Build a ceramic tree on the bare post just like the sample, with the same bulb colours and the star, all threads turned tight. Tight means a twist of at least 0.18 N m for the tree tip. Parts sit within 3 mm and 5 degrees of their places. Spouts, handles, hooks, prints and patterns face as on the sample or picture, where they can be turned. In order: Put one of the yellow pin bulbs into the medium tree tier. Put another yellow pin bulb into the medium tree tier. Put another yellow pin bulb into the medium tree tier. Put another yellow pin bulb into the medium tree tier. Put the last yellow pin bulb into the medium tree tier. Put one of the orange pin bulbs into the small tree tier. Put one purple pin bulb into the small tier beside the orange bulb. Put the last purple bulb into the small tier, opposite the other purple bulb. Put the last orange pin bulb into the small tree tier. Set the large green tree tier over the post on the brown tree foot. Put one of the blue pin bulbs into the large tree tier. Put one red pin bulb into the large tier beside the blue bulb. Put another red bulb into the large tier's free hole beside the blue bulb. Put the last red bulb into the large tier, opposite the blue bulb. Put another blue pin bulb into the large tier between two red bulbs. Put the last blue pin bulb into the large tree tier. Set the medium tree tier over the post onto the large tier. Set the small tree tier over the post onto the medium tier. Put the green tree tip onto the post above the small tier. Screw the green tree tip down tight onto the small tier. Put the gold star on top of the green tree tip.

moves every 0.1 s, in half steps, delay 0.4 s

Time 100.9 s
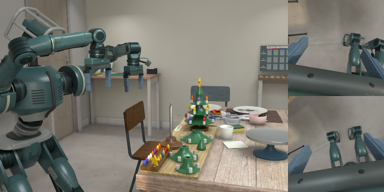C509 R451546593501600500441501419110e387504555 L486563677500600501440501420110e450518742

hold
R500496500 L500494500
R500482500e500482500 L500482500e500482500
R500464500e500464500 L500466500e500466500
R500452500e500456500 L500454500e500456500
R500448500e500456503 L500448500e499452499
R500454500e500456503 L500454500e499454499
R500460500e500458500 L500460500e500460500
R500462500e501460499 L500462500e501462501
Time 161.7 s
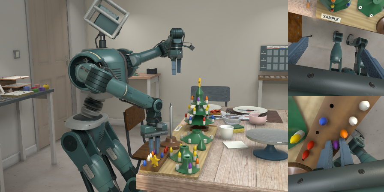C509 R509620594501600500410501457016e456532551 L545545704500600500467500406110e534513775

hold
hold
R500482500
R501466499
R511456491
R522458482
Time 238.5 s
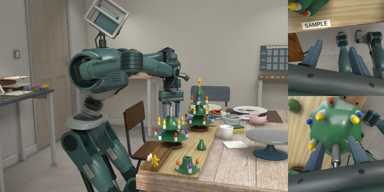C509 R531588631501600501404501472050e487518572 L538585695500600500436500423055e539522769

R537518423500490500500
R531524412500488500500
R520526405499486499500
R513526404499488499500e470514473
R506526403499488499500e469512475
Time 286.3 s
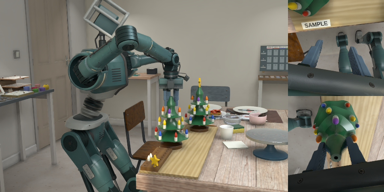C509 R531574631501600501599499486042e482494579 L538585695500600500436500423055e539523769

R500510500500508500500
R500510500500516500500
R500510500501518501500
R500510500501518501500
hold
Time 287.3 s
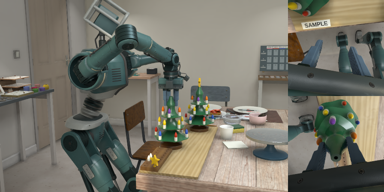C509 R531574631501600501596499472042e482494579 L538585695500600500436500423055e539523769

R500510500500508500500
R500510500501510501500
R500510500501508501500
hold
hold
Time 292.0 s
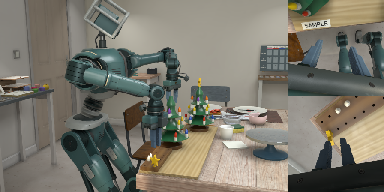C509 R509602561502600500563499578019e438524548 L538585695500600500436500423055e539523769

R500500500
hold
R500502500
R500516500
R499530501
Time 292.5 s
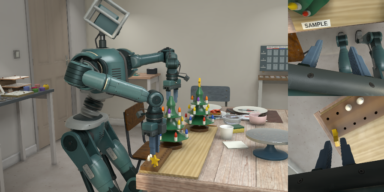C509 R508606558501600500557500582019e438526548 L538585695500600500436500423055e539523769

R499538501e508520500
R500536500
R500524500
R501512501
R501506501
hold
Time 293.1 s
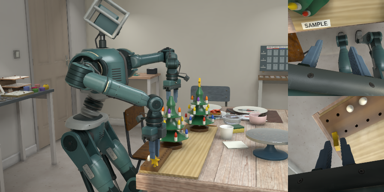C509 R508611558501600500557500582019e439528548 L538585695500600500436500423055e539523769

hold
R500500500501500499493
hold
R499500499500500500495
hold
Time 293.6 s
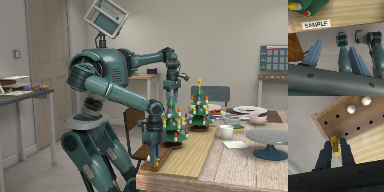C509 R508615558501600500557500582019e440529548 L538585695500600500436500423055e539523769

R500500500500500500497
hold
R500500500500500500497
R500500500500500500497
R500500500500500500497
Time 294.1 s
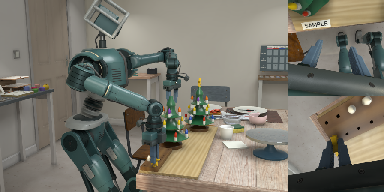C509 R508615558501600500557499582010e440529548 L538585695500600500436500423055e539523769

R500500500500500500497
R500500500500500500497
R500496500500500500497
R500482500500500500497
R500466503500498500497
R504452514500488500497
R509448526500478500497
R513448539500470500497
R514452547500464500497
R516454552500462500497
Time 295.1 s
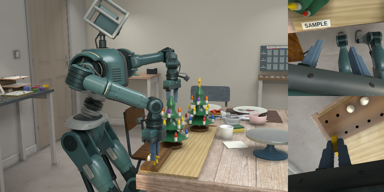C509 R508611558501600500556499583010e438528548 L538585695500600500436500423055e539523769

R517456550500462500497
R517456550500462500497
R516456552500462500497e530474508
R516456552500462500497
R516456552501464501497
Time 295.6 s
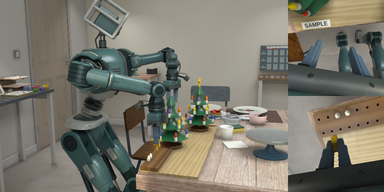C509 R511598569502600500530499595010e441525549 L538585695500600500436500423055e539523769

R516456552501464501497
R517456550500462500497
R516456552500462500497
R516456552500462500497
R517456550500462500497
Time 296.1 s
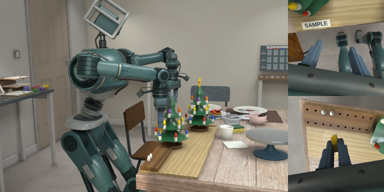C509 R516585583501600501494500600010e449519551 L538585695500600500436500423055e539523769

R517456550500464500497
R516456552500464500497
R516456552500462500497e538472526
R516456552501462501497e535472526
R516456552501462501497e534474528
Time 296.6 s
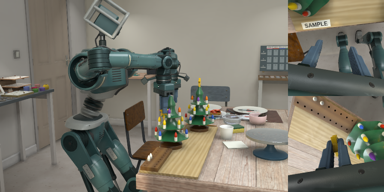C509 R521573598501600500459500591010e459513555 L538585695500600500436500423055e539523769

R517456550500462500497
R517456550500464500497
R516456552500464500497
R516456552501464499497
R515462549501466499497
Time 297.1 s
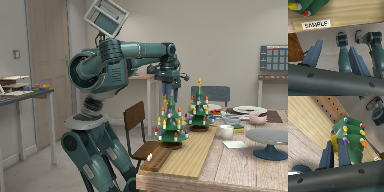C509 R525561612500600501429500571010e469506562 L538585695500600500436500423055e539523769

R514470545500470500497
R509490529500480500497
R504506514500490500497
R502510504500496500497
R500504500500500500497
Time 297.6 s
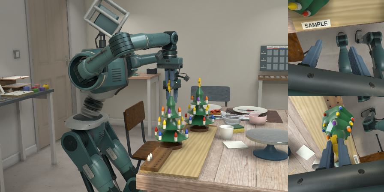C509 R529549626501600501409500542010e478501571 L538585695500600500436500423055e539523769

R500500500500500500497
R500500500500500500497
R500502500500500500497
R501514501500500500497
R503526503500500500497
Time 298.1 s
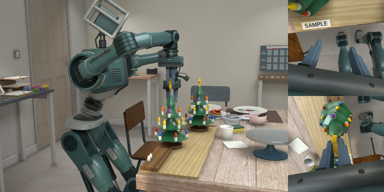C509 R531548630500600500406500533010e481500574 L538585695500600500436500423055e539523769

R502526504500500500497
R500520503500500500497
R500510500500500500497
R500504500500500500497
R500500500500500500497
R500500500500500500497
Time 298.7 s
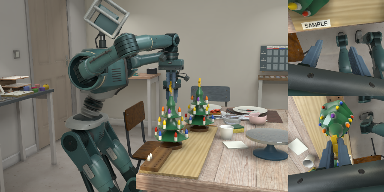C509 R531552631500600500405500533010e482502574 L538585695500600500436500423055e539523769

R500500500500500500497
R500502500500500500497
R500504500500500500497
R500506500500502500497
R500510500500502500497
R500512500500500500497e499498499
R500512500
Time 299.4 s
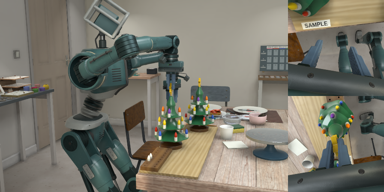C509 R531554631500600500405500532010e483503573 L538585695500600500436500423055e539523769

R500510500
R500508500
hold
hold
R500500500500500500510
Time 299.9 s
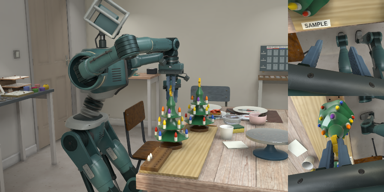C509 R531557631500600500406500533010e483503573 L538585695500600500436500423055e539522769

hold
hold
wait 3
R500494500
R500472500
R497456497
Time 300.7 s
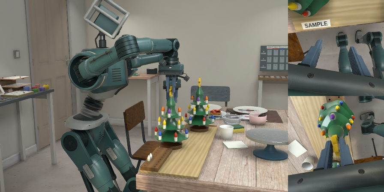C509 R531557631500600500406500533019e483503573 L538585695500600500436500423055e539522769

R488460484
R475472465500500500540
R460486443500500500540
R449494428500500500540
R446500422500500500538
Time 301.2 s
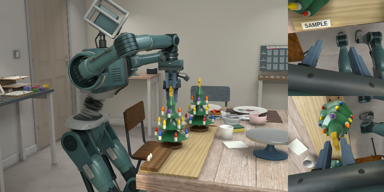C509 R531551630501600500406500533020e482501574 L538585695500600500436500423055e539522769

R446502425e422514452
R454502435
R463500448
R475500465
R486500480
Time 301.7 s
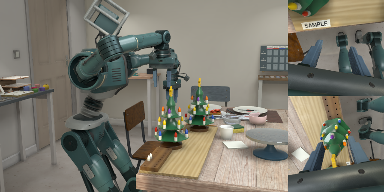C509 R518549613501600500406501533055e467504562 L538585695500600500436500423055e539522769

hold
hold
hold
hold
hold
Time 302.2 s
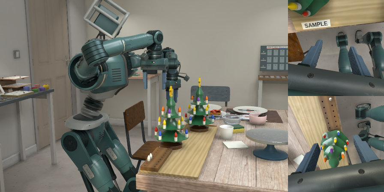C509 R511549602501600500406501533070e454507555 L538585695500600500436500423055e539523769

hold
hold
hold
hold
hold
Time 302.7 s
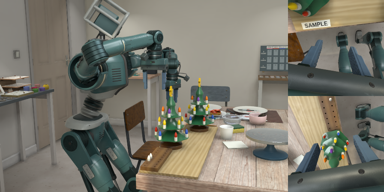C509 R511549602501600500406501533070e454507555 L538585695500600500436500423055e539523769

hold
hold
hold
hold
hold
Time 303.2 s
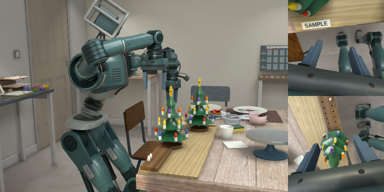C509 R511549602501600500406501533070e454507555 L538585695500600500436500423055e539523769

done
